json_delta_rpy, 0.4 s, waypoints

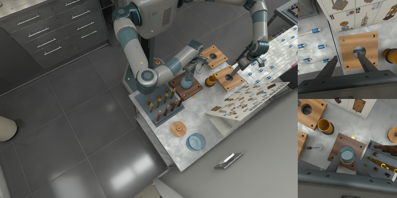R 494 0 937, 16 5 -99, 26 -96 0, 49. L 633 364 873, 0 0 -100, -8 -100 0, 83. Base. Camera 805 -566 1901, -31 23 -92, 56 83 2

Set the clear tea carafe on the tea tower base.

{"right": {"position": {"x": -0.1, "y": 0.2, "z": -3.0}, "rotation": {"roll": 0.1, "pitch": 0.0, "yaw": 0.0}, "grip": 0.34}, "left": {"position": {"x": -0.1, "y": 0.3, "z": 0.0}}}
